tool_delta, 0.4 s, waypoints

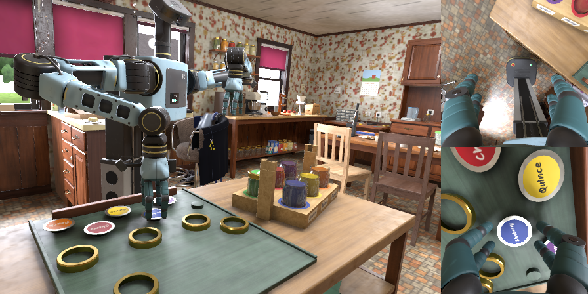R -154 298 697, 0 100 0, -34 0 94, 68, tips 18 -42 131, 19 42 131, -19 42 131, -19 -42 131. L 55 81 1197, 0 100 0, -27 0 -96, 112, tips 19 66 131, 19 -66 131, -19 -66 131, -19 66 131. Base. Camera 340, 1 19 98, 100 -5 0

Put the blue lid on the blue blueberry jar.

R500500514500500500499t500500500i500500500m500500500r500499500 L500500500500500500500 B500500500
